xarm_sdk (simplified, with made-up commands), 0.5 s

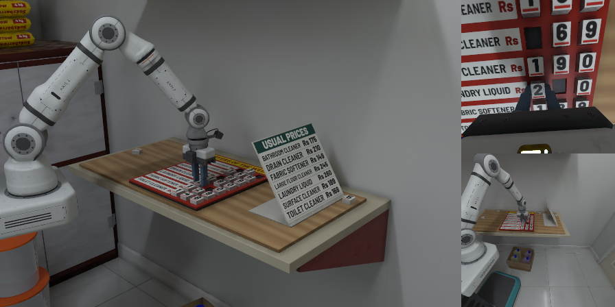R 563 -144 903, 1 -1 -100, 28 -96 1, 27. Base. Camera -110 -1522 1501, 47 82 -31, 86 -50 -1
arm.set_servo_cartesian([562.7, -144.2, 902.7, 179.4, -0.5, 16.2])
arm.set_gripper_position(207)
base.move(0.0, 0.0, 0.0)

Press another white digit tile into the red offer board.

arm.set_servo_cartesian([562.0, -144.0, 903.5, 179.6, -0.3, 15.9])
arm.set_gripper_position(325)
base.move(-0.2, 0.0, 0.0)
